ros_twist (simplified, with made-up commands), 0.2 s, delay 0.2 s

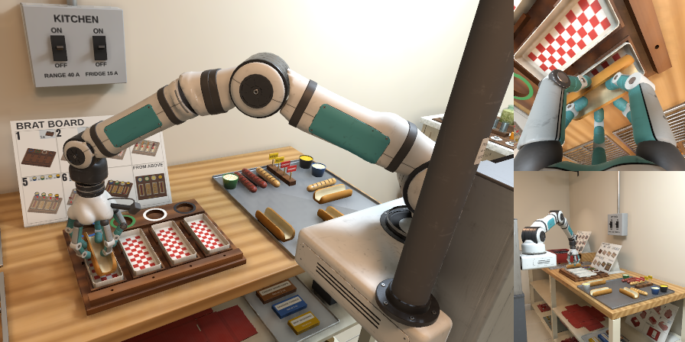R 536 506 80, 0 0 -100, 0 100 0, 49, tips 0 -34 146, 28 -9 145, 19 25 146, -19 25 146, -27 -8 145. Base. Camera -286 631 688, 74 -51 -44, -53 -84 9

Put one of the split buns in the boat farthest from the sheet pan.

twist: {linear: {x: -0.002, y: 0.005, z: -0.043}, angular: {x: 0.00, y: 0.00, z: 0.00}}
gripper: {position: 0.034}
thumb: {thumb_x: 0.000, thumb_y: 0.000, thumb_z: 0.000}
index: {index_x: 0.000, index_y: 0.000, index_z: 0.000}
middle: {middle_x: 0.000, middle_y: 0.000, middle_z: 0.000}
ring: {ring_x: 0.000, ring_y: 0.000, ring_z: 0.000}
little: {little_x: 0.000, little_y: 0.000, little_z: 0.000}
cmd_vel: {linear: {x: 0.000, y: 0.000}, angular: {z: 0.00}}
